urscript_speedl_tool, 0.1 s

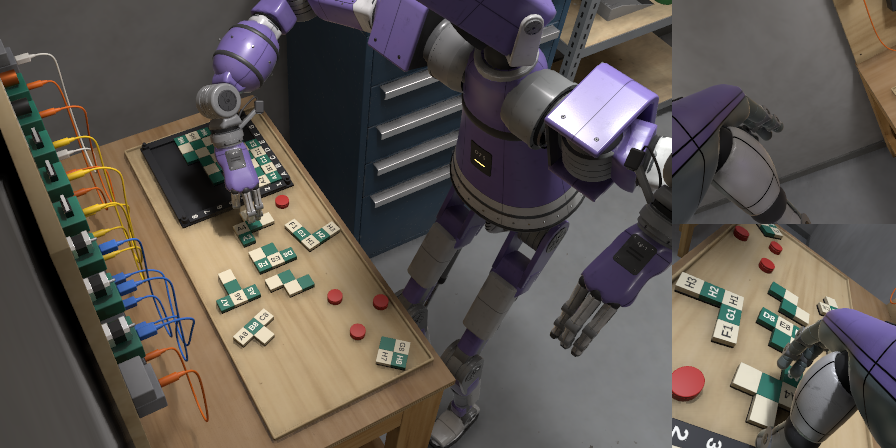R -154 1204 1035, 0 100 -1, 36 -1 -93, 61, tips 15 9 125, 23 85 125, 6 85 125, -10 40 66. L 347 826 538, 0 100 0, 76 0 65, 96, tips 15 12 123, 21 -106 124, 4 -106 125, -13 -107 122. Base. Camera 1260, 2 77 63, 100 -2 0

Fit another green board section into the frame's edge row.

speedl(in_tool([0.004, 0.029, 0.014, -0.02, -0.01, -0.32]), a=5) # right
rq_move(91) # right
set_thumb([0.000, 0.000, 0.000]) # right
set_index([0.000, 0.000, 0.000]) # right
set_middle([0.000, 0.000, 0.000]) # right
set_ring([0.000, 0.000, 0.000]) # right
speedl(in_tool([0.000, 0.000, 0.000, 0.00, 0.00, 0.00]), a=5) # left
rq_move(0) # left
set_thumb([0.000, 0.000, 0.000]) # left
set_index([0.000, 0.000, 0.000]) # left
set_middle([0.000, 0.000, 0.000]) # left
set_ring([0.000, 0.000, 0.000]) # left
set_base([0.000, 0.000, 0.00])
